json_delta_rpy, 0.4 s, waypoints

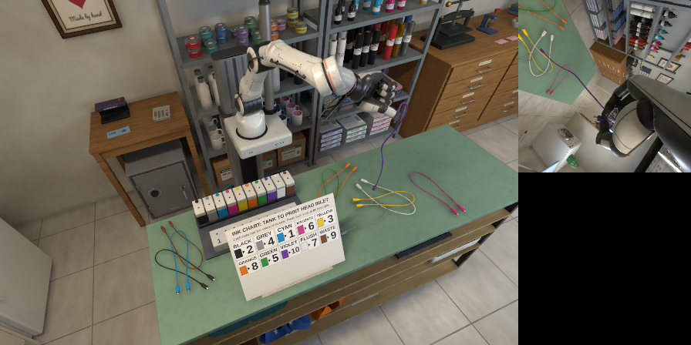R 706 282 1408, 61 68 -39, -79 52 -33, 0, tips 23 53 155, 27 79 158, 9 64 89, -14 61 79, -32 60 72. Base. Camera 1248 -348 1960, -66 20 -73, 36 93 -7

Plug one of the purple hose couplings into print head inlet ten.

{"arm": {"position": {"x": 45.2, "y": 2.7, "z": -12.3}, "rotation": {"roll": 8.4, "pitch": 2.1, "yaw": -2.7}, "thumb": {"thumb_x": 4.0, "thumb_y": 25.7, "thumb_z": -15.0}, "index": {"index_x": 4.1, "index_y": -24.1, "index_z": -16.1}, "middle": {"middle_x": 0.0, "middle_y": 0.0, "middle_z": 0.1}, "ring": {"ring_x": -0.4, "ring_y": 0.2, "ring_z": -0.5}, "little": {"little_x": 0.2, "little_y": 0.0, "little_z": 0.5}}}
